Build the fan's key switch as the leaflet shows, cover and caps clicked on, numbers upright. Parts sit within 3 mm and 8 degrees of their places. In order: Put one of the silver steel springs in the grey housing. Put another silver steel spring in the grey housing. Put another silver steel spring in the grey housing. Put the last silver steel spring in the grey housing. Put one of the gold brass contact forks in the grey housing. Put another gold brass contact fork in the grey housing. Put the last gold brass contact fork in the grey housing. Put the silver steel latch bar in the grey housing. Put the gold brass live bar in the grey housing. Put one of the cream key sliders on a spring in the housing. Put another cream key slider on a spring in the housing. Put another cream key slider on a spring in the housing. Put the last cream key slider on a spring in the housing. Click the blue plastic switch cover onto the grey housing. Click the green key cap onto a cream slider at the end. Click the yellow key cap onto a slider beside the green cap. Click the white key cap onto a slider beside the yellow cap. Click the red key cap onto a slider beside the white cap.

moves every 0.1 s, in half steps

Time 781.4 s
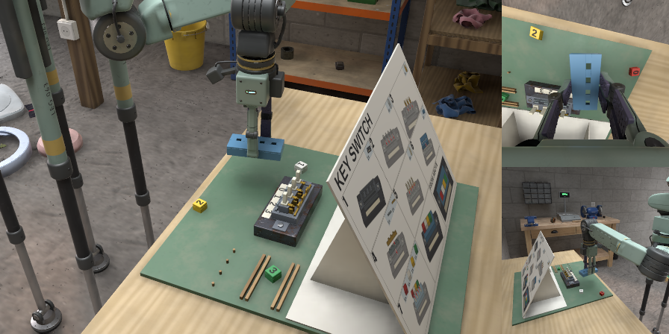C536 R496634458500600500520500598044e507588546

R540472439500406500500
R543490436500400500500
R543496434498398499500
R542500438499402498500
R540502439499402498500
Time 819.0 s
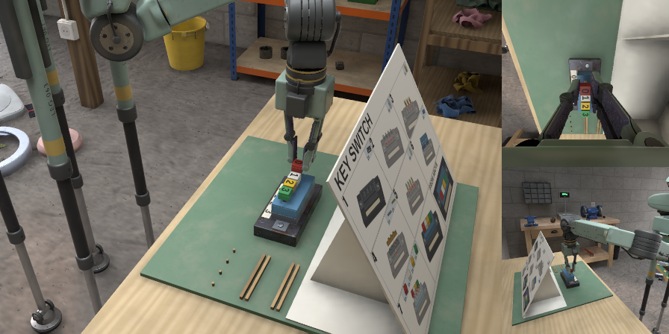C536 R515631443500600500592500461018e505575533

R501506498
R500508500
R500510500
R500510500
hold
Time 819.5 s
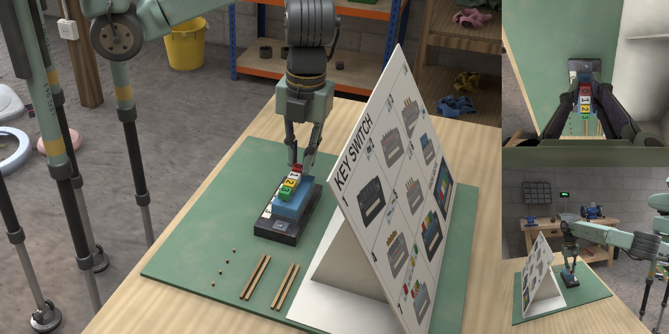C536 R515634443500600500592500461018e506576532

hold
hold
R500506500
R500512500
R500514500
R500518500
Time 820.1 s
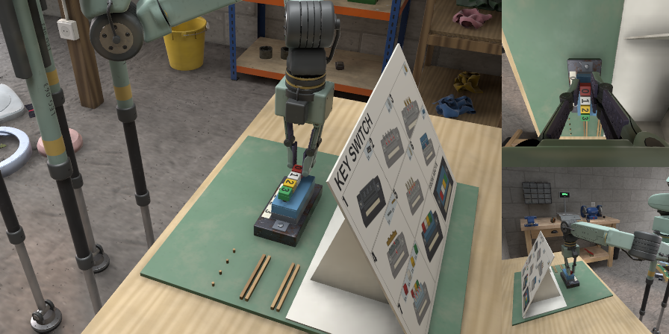C536 R515634443500600500592500461018e506576533

R500518500
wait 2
R500508500
R500500500
R500498500
hold
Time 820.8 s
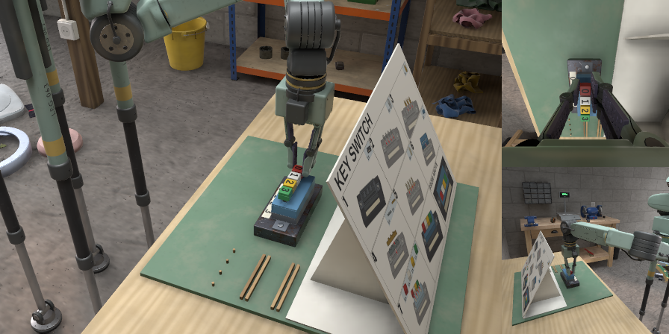C536 R515634443500600500592500461018e506576533

hold
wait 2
R500498500500500500510
R500498500500500500509
hold
hold
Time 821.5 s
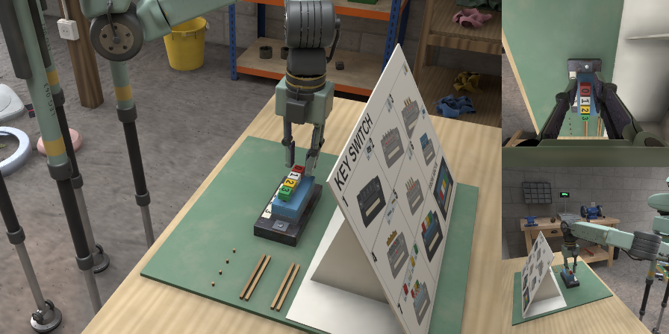C536 R515634443500600500592500461027e506576533

R500496500
R500486500
R493460502500500500513
R479424508
R457398518
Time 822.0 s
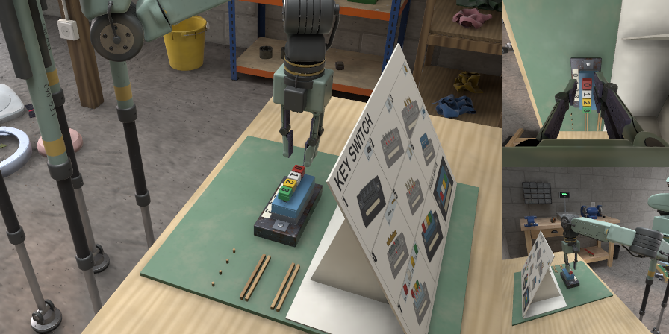C536 R514626444500600500592500461031e504572533

R433390528e474448523
R435410528
R457442518
R481474509
hold
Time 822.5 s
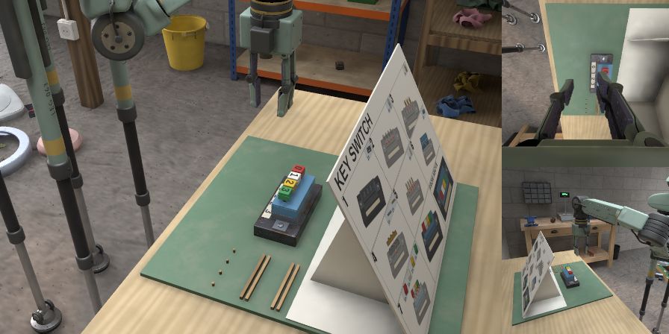C536 R501607449500600500592500461040e499562537

R500500500
hold
hold
hold
hold
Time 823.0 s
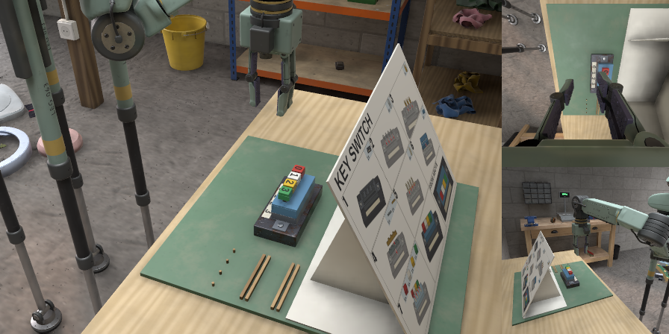C536 R501607449500600500592500461040e499562537

hold
hold
hold
hold
hold
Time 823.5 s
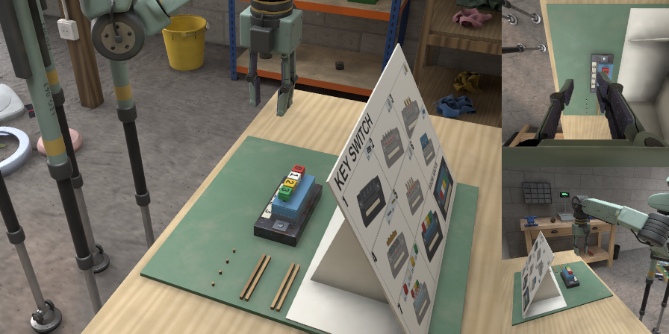C536 R501607449500600500592500461040e499562537

done
